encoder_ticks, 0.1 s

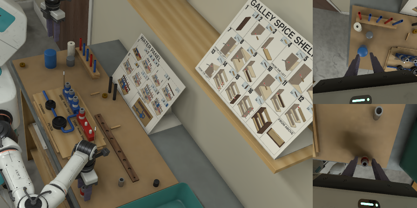R joints 104 92 -111 131 -95 86 -140, 302 -375 42, 0 0 -100, 1 -100 0, 54. L joints 110 67 -93 91 98 -106 43, 451 413 203, 0 0 -100, 30 -95 0, 40. Torso joints 366. Base. Camera -77 -1211 1452, 44 57 -69, 87 -48 15
3236,3091,787,3544,972,3022,452,54,3303,2806,991,3081,3168,844,2535,40,366,0,0,2048

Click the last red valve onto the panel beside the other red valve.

3235,3091,787,3544,972,3022,452,14,3303,2806,991,3081,3168,844,2535,40,366,0,0,2048
